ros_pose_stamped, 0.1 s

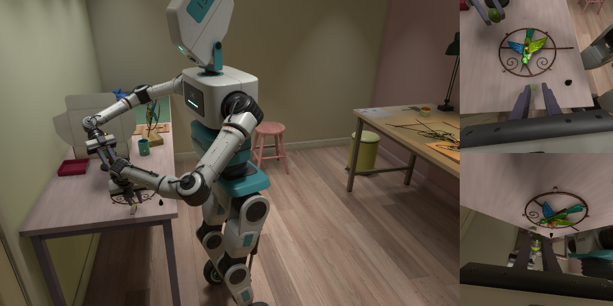R 453 -211 896, -21 78 -59, -97 -26 0, 24. L 413 -31 828, -18 -50 -85, -97 21 9, 29. Base. Camera 563 1150 1579, -40 -81 -43, -89 45 -2
right_pose: {position: {x: 0.4525, y: -0.2107, z: 0.8961}, orientation: {x: -0.707, y: 0.542, z: 0.359, w: 0.278}}
right_gripper: {position: 0.0239}
left_pose: {position: {x: 0.4128, y: -0.0306, z: 0.8277}, orientation: {x: 0.612, y: -0.741, z: 0.138, w: 0.237}}
left_gripper: {position: 0.0290}
base: {forward: 0.0000, left: 0.0000, turn_left: 0.000}

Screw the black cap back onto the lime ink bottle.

right_pose: {position: {x: 0.4524, y: -0.2105, z: 0.8964}, orientation: {x: -0.707, y: 0.542, z: 0.359, w: 0.278}}
right_gripper: {position: 0.0206}
left_pose: {position: {x: 0.3959, y: -0.0299, z: 0.8297}, orientation: {x: 0.717, y: -0.657, z: 0.087, w: 0.214}}
